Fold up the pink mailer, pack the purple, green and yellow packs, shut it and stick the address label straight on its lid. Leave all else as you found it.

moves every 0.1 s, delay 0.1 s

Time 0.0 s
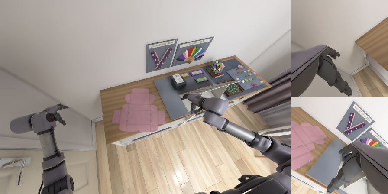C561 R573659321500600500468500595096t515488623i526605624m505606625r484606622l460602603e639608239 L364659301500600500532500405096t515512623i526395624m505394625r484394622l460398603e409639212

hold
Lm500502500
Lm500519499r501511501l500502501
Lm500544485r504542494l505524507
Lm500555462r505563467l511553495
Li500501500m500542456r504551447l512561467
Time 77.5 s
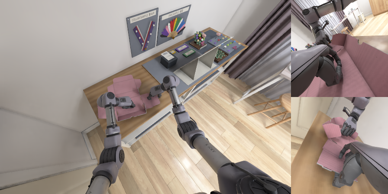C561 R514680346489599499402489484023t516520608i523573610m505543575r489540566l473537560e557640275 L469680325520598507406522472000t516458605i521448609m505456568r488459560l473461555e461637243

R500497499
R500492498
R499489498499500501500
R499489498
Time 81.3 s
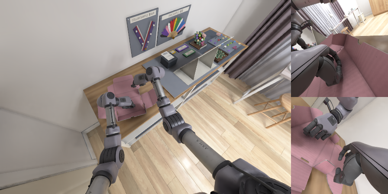C561 R482660364478594527403483481012t516527609i523565609m505544574r489540566l473537560e535629281 L469680325520598507406522472000t517458605i521448609m505456568r488459560l473461555e461637243

R502523499t500502500i500499500r500500499
R502522499t500501500i500499500r500501500
R501515499t501507497i500493497m500500498r500500499l500500499
Rt500499500i500499500m500500501r500500501l500500501
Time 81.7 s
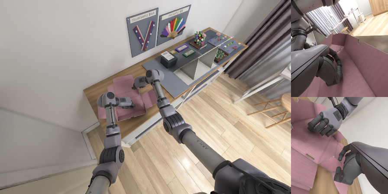C561 R483669364478594527403483481008t516530608i522563609m505544574r489540566l473537559e536630281 L469680325520598507406522472000t517458605i521448609m505456568r488459560l473461555e461637243

R501501499t500499500i500499500m500500501l500500501
Rt500505499i500495499m500500499r500500499l500500499
Rt499500501i500500501m500500499r500500501l500501500
Rt500503501i500498501m500500501r500500501l500500501
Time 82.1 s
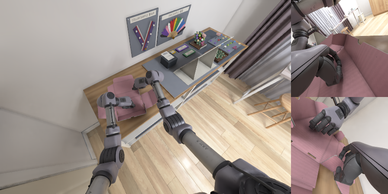C561 R483670364478594527403483481006t516531608i522560609m505543574r489540566l473537560e536630281 L469680325520598507406522472000t517458605i521448609m505456568r488459560l473461555e461637243

Rt500503501i500497502m500500501r500500501l500500501
hold
Rt500504500i500495500
Rt500504500i500495500
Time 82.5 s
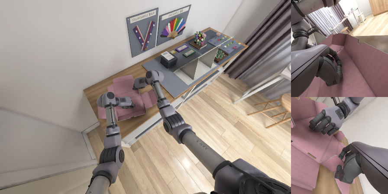C561 R483670364478594527403483481000t516535608i522556610m505543574r489540567l473538560e536630281 L469680325520598507406522472000t517458605i521448609m505456568r488459560l473461555e461637243

Ri500495500
Rt500501499i500498498
Rt501510494i499490492m500500498r500500497l500500498
Rt503518489i499484487m500500497
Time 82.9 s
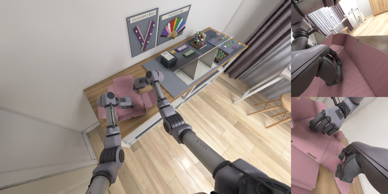C561 R483670364478594527403483481000t516538609i521552611m505544574r489540567l473538560e536630281 L469680326520598507406522472000t517458605i521448609m505456568r488459560l473461555e461637243

Rt504521486i499481485m500500497r500500497l500500497 Lt498503502
R501500498m500500497r500500497
R503496495t504522486m500500497r500500497l500500498
R505493491501500501500m500500497r500500497l500500498
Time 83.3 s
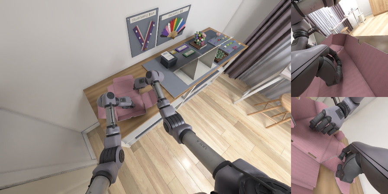C561 R483670364478594527403483481000t515539608i521551609m505544571r489540563l473538557e536630280 L469680325520598507406522472000t517458605i521448609m505456568r488459560l473461555e461637243

R506492489502500501500m500500497r500500497l500500498
R505493487502500501500
R505496486502500500500i498480483m500500497r500501497l500501498
R505498485
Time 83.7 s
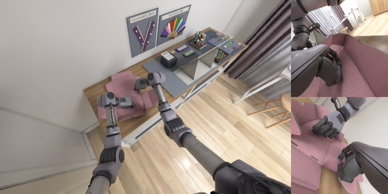C561 R485668361477593530403483481000t514540608i521552610m505544567r489540559l473538555e538635276 L469680325520598507406522472000t517458605i521448609m505456568r488459560l473461555e461637243

R505501484501500500500m500500497r500501498l500501498
R506503483502500501500
R506506482t507520487m500501498r500501499l500501498
R506508481501499500500
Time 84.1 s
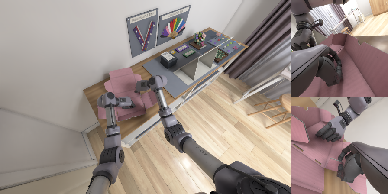C561 R486666355477591534403482481000t513541607i521552610m505544564r488541557l473539552e539640269 L469680325520598507406522472000t517459605i521448609m505456568r488459560l473461555e461637242

R506510482
R505512482501500499500
R505513483
R505514483500499500500
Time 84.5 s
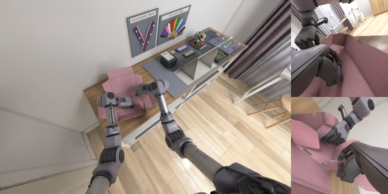C561 R488668349476590536403482481000t513540607i521552610m505545563r488542556l472540551e540645263 L469680326520598507406522472000t517459605i521448609m505456568r488459560l473461555e461637242

R505515486500499500500
R504516487t507519488i498479481r500501500l500501500
R502513491
R501507495 L502515495
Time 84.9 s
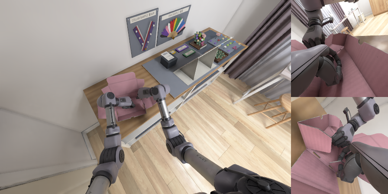C561 R490672344476590537404482481000t513540607i521552610m505545563r488542556l472540551e541648257 L469680326520598507406522472000t516458605i521448609m505456568r488459560l473461555e461637243

L502510496
L502504496t500502502
L501499497
L499491498t501499500i500503498
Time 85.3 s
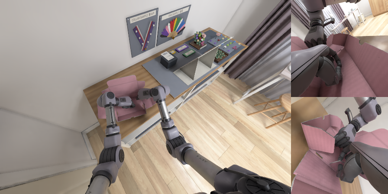C561 R490672343476590537404482481000t514540607i521552610m505545563r488543556l472540551e541648256 L470680326521598507406522472000t515459606i521449609m505456568r488459560l473461555e461637243

L495473498t502491496i499509494
L490458496500499498500t502488493i499512491
L486461494500497498500t502492496i500507495m500500501r500500501l500500501
L484471492500496499500t501500500i500499499m500501504r500501504l500501503
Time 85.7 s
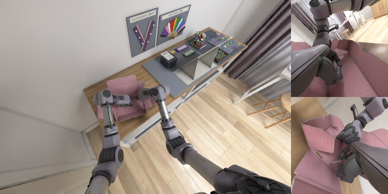C561 R490672343476590537404482480000t514540607i521552610m505545563r488543556l472540551e541648256 L468669325523597507407524472000t515459606i521450608m505456568r488459560l473461555e460637243

L484479492500495499500t500509502i501489502m500500505r500501505l500501504
L484483493500495498500t500506502i501492502m500500505r500501504l500501504
L484484493500495498500t500508502i501492502
L482484491500495498500t500503501r500500501l500500501
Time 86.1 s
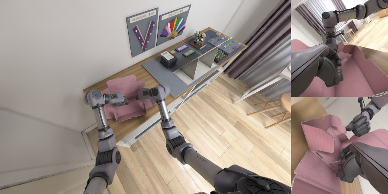C561 R490672343476590537404482480000t514540607i521552610m505545563r488543556l472540551e541648257 L461658322524597509410526466000t515464607i522443609m505456573r489460565l473462559e456639241

L478491482501496498500t500505501i500495500
L474500473501497498500t500502500i500499499
L475511472500498498500t500504500i500497500
L480517477500498498500t500505500i500496500
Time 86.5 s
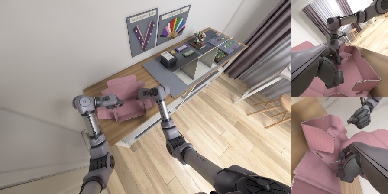C561 R490672343476590537404482480000t514540607i521552610m505545563r488543556l472540551e541648256 L453654316526596512412528461006t515468608i522438610m505456574r489460566l473462560e447643233

R501504500t507520488 L490513488
L497505496500500499500t501502500i500498500
hold
hold
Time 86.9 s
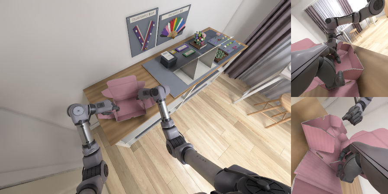C561 R490672343476590537404482480000t514540607i521552610m505545563r488543556l472540551e541648257 L447659308528595513414531459013t515473608i523434610m505456574r489460566l473462560e441647226

hold
hold
L499506497t500498500i500501500
Ri499479480 L499511495t500494499i499505498m500500499r500500499l500500499
L499518496t500496500i500503500m500500499r500500501l500500499
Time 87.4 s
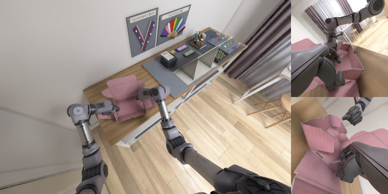C561 R490672343476590537404482480000t514540607i521552610m505545563r488543556l472540551e541648257 L446660308528595513414531459012t516472608i523435610m505456574r489460566l473462560e441647225

L500521499t500496499i500504499r500500499
L500515500t501490496i499510495m500500498r500499498l500500498
L500506499t500501501i500501501m500500501r500499500l500500501
Lt500499500i500503500m500500501r500500501l500500501
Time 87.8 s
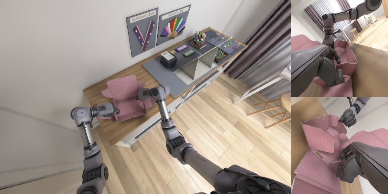C561 R490672343476590537404482480000t514540607i521552610m505545563r488543556l472540551e541648257 L446667307528595513414531459002t516466607i522441608m505456573r489460565l473462558e442648223

Lt499504502i500497503
Lt500498501i500503501
Lt500496501i500503501
Li500504500
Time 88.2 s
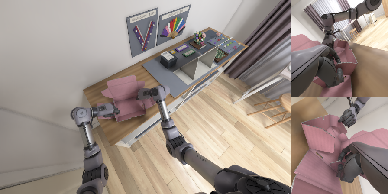C561 R490672343476590537404482480000t514540607i521552610m505545563r488543556l472540551e541648257 L446667307528595513414531459001t516465608i522443609m505456574r489460566l473462559e442648223

Lt500496500i500505500
Lt500496500i500505500
Rt508520489i499478480 Lt500498498i500503498
Lt501489493i499510492m500500498r500500498l500500498
Lt503481488i499516486m500500497r500500497
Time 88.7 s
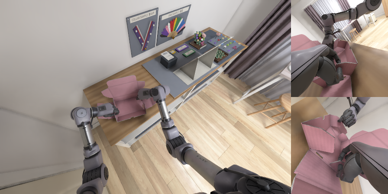C561 R490672343476590537404482480000t514540607i521552610m505545563r488543556l472540551e541648257 L446667307528595513414531459000t516462609i521447610m505456574r489460566l473462559e442648223

Lt504479486i499518485m500500497l500500497
L500500501t504479487i498519485m500500497r500500497
L500502507499500500500m500500497r500500497l500500498
L500504513498499500500m500500497l500500498
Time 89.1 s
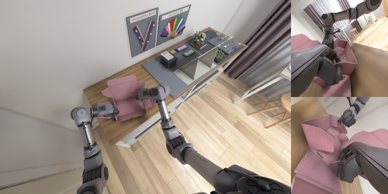C561 R490672343476590537404482480000t514540608i521552610m505545563r488543556l472540551e541648257 L446667307528595513414530459000t515461607i521447609m505456571r489460563l473462556e442648223

L499506516497498500500m500500497r500500497l500500498
L498509516495497500500
L497512515492495499500t504480488m500500497r500499497l500499498
L497513513490495499500
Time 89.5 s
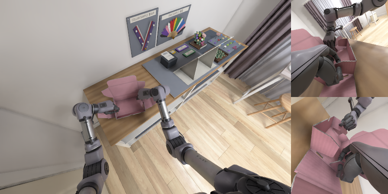C561 R490672343476590537404482481000t514540608i521552610m505545563r488543556l472540551e541648257 L445668312527596509415528456000t516461607i521447609m505456567r489460560l473462554e442645229

L497512509491497498500t504480490m500500497r500499498l500499498
L499512506494499497500
L500511503497500498500
L501511501m500499499r500499499l500499499
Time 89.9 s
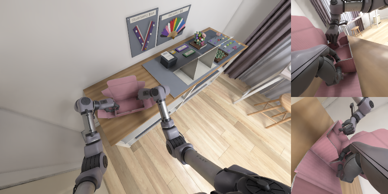C561 R490672343476590537404482480000t514540608i521552610m505545563r488543556l472540551e541648256 L444672317530596498418524448000t515460606i521447609m505456564r488459557l473461552e441641236

L500511500
hold
hold
Rt509520489i499478479
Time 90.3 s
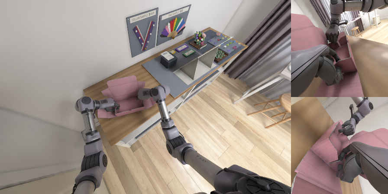C561 R490673343476590537404482481000t514540608i521552610m505545563r488543556l472540551e541648257 L444673318530595498418525449000t515460606i521447610m505455563r488458555l472460551e441640236

Rt507515492i499482485
Rt502505498i499493496
Rt499500500i500501500
Rt500499500
Rt500499500i500501500
Rt500498500i500501500
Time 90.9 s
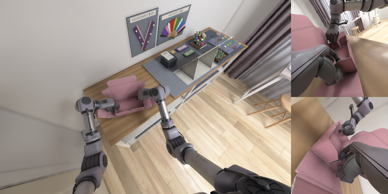C561 R490673343476590537404482480000t514539608i521553610m505545563r488543556l472540551e541648257 L444673318529596499418525449000t515460606i521447610m505455563r488458555l472460551e441640236

Rt500497500i500503500
Rt501492500i501509499m500499503r500499503l500499502
Rt501490501i501510499m500500505r500499505l501498505
Rt501493501m500497508r500499505l501498506
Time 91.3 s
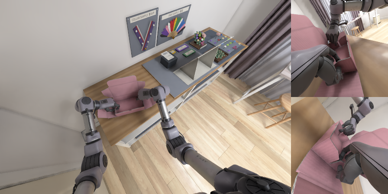C561 R490673343476590537404482480000t514535608i522557610m505544563r488543557l472540551e541648257 L444673318529596499418525449000t515460606i521447610m505455563r488458555l472460551e441640236

Rt500498500i500503500m500500510r500499505l500498505
Rt500501500m500501509r500499504l500499504 L501509498
R501500499m500502509r500498504 L501509498497500499500
R501485499m500501508
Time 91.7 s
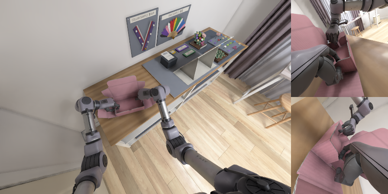C561 R490672343476590537404482480009t515529608i522564609m505543572r489541563l473538558e541648256 L444673318529596499418525449000t515460606i521447610m505455563r488458555l472460551e441640236

R502468499
R506459500498500501500m500500499
R513461500496500503500m500499496
R523467502492499505500m500499496
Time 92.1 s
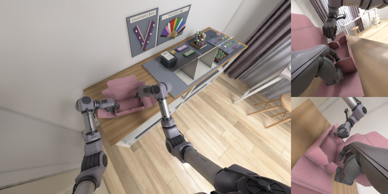C561 R491661343476590536404482481009t515530608i522564609m505544579r489540566l473537559e541647259 L444673318529596498418524449000t515459606i521447610m505455563r488458555l472460551e441640236

R532475503489499507500
R537481505488498509500m500500499
R538486504487497510500
R539487504487497510500
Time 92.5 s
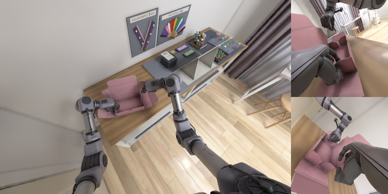C561 R503649344467591523406470483009t515530608i522564609m505543575r489540566l473537559e558644269 L444673318529596498418525449000t515459606i521447610m505455563r488458555l472460551e441640236

R536489504488498509500
R523493503492499506500
R508498501
hold
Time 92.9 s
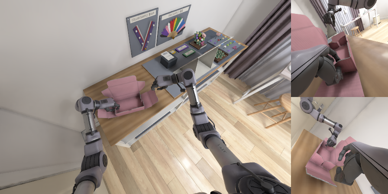C561 R516644345455589507411457486009t515530608i522564609m505543575r489540566l473537559e578639274 L444673318529596498418525449000t515460606i521447610m505455563r488458555l472460551e441640236

R500501499
hold
hold
Rt500499501i500501502
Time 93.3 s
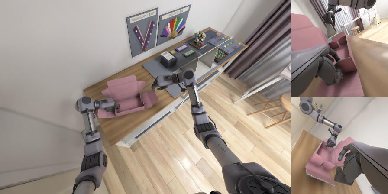C561 R516644345455589507411456486009t515530608i522564609m505543575r489540566l473537559e579638275 L444673318529596498418524449000t515459606i521447610m505455563r488458555l472460551e441640236

Rt500493507i501510510m500501511
Rt500479515i502525516m500514534
Rt500466514i503535512m500537547
Rt501470508i503529504m500557537
Rt501479501i501514500m500544517
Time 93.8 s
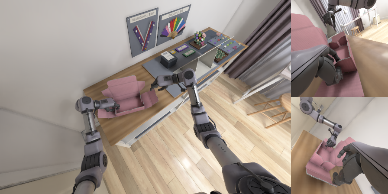C561 R516644345455589507411456486047t515510623i524589626m505556609r489540566l473537559e578638275 L444673318529596498418524449000t515459606i521447610m505455563r488458555l472460551e441640236

Rt500490499i501506499m500527502
Rm500512499
hold
Rt500499500
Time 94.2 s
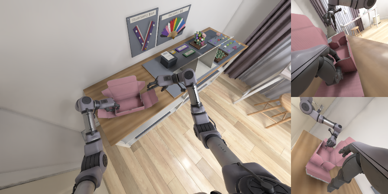C561 R516644345455589507411456486096t515489623i526605625m505601625r489540566l473537559e579638275 L444673318529596498418524449000t515459606i521447610m505455563r488458555l472460551e441640236

R502501499500500501500t500502501i500498501m500498501
R506503499499500502500m500498501
R509505499499501503500i500497501m500496500
R510505500499502504500t500503501i500497501m500498500
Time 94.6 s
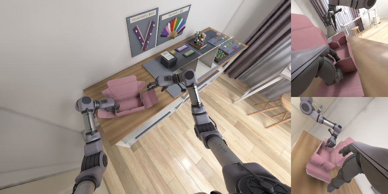C561 R517645345454588506412455486096t515490624i526604625m505604626r489540566l473537559e580638274 L444673318529596498418524449000t515459606i521447610m505455563r488458555l472460551e441640236

R509504499499502504500t500512503i499492502m500493500r500501499l500500499
R509504499499501504500t500504501i500498500m500499500r500500501l500500501
R509505499499501504500t500503500i500498500m500496500r500500501l500500501
R509504500499501504500i500500499m500497500
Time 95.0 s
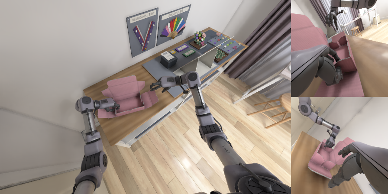C561 R520646345449586506414450489087t515496625i525598627m505600626r489540565l473537559e586638272 L444673318529596498418525449000t515459606i521447610m505455563r488458555l472460551e441640236

R508504499499501504500t500500499i500497499m500496500
R509505499499502504500t500502499m500496499l500500499
R509505499499502504500t500503500i500497500m500496500
R509504500499501504500t500504500i500495500m500495500
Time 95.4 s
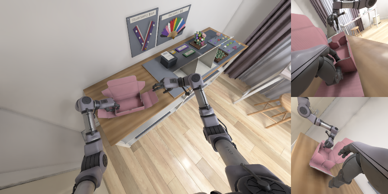C561 R524648344444582506417444491083t515498625i525596625m505595625r489540566l473537560e591637270 L444673318529596498418525449000t515459606i521447610m505455563r488458555l472460551e441640236

R509504500499501504500t500505500i499494500m500495500
R509504499499501504500m500495500
R509504499499501504500t500504500i500495500m500495500
R509504500499502504500t500504500i500495500m500496500
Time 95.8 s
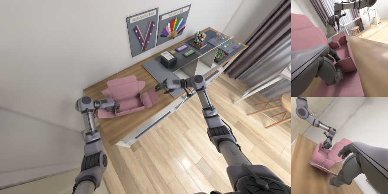C561 R528650344439579506421439494071t515503625i524590625m505589625r489540566l473537559e595636269 L444673318529596498418525449000t515459606i521447610m505455563r488458555l472460551e441640236

R509504500499502504500t500504500i499495500m500495500
R509504499499501503500t500504500i500496500m500496500
R509503499499501503500t500504500i500495500m500495500
R509503500499501504500t499504500m500496500
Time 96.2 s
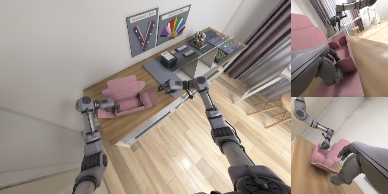C561 R531651345435575506424435496061t516507625i524584625m505584625r489540566l473537559e599635267 L444673318529596498418525449000t515459606i521447610m505455563r488458555l472460551e441640236

R509505500499501504500t499504500i500495500m500495500
R507506499499501504500t500504500i500496500
R506507499499501503500t500504500i500495500m500495500
R506508499500501502500t500504500i500496500
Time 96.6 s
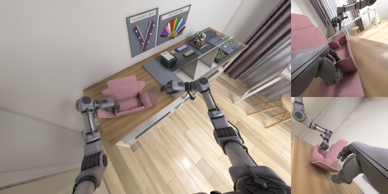C561 R534653345431572506428431498053t515511625i523579625m505579625r489540566l473537559e602635266 L444673318529596498418525449000t515459606i521447610m505455563r488458555l472460551e441640236

R504510499500501502500t500504500i500495500m500495500
R501514499t500504500
R498516499500500501500t500505500i500495500m500495500
R497518499t500505500
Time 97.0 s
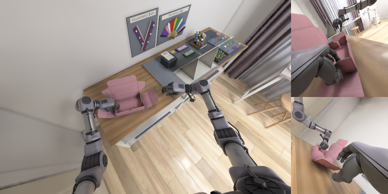C561 R536657344428569507430428500041t515517625i523573625m505573625r489540566l473537559e601635265 L444673318529596498418524449000t515459606i521447610m505455563r488458555l472460551e441640236

R497516499t500505500
Rt500503500
Rt501509498i500495499m500495499r500500498l500500499
Rt500501500i500499500m500499500r500500499l500500501
